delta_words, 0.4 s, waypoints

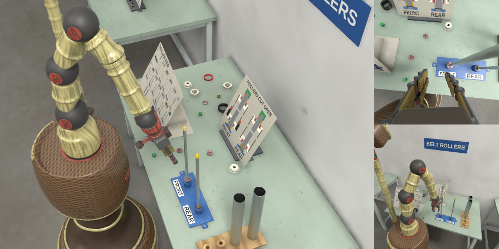R -110 1371 1105, 27 96 12, 45 -1 -89, 49. Base. Camera 1539, -2 73 68, 100 3 0

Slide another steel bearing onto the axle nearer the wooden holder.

R right 52 down 6 away 75 tipnear 3 cw 3 tipleft 7 B500500500
